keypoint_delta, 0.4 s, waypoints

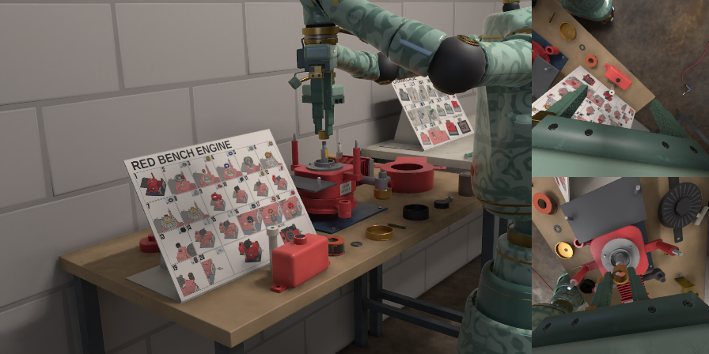R 141 267 1572, 0 100 0, -65 0 76, 28. L 102 151 1150, 0 100 0, -23 0 -97, 110. Base. Camera 1263, -1 24 97, 100 5 0

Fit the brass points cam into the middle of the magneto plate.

R499504500495500507507500493 L500500500
